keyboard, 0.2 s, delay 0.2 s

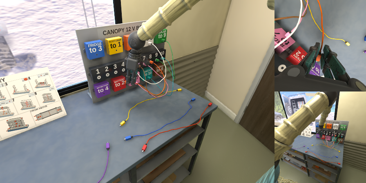R -45 406 735, -17 98 6, -29 1 -96, 14. Camera 1439, -1 55 84, 100 3 0

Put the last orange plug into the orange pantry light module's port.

> d20 r41 w22 e9 x14
